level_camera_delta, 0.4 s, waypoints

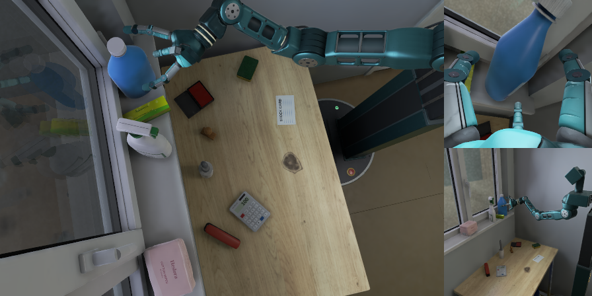R -194 845 395, -95 31 -10, -10 0 99, 148, tips 0 -80 152, 73 42 153, -73 42 153. Camera 1392, 1 98 18, 100 -1 0

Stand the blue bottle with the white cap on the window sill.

R572477509t500500500i499500500m500500500
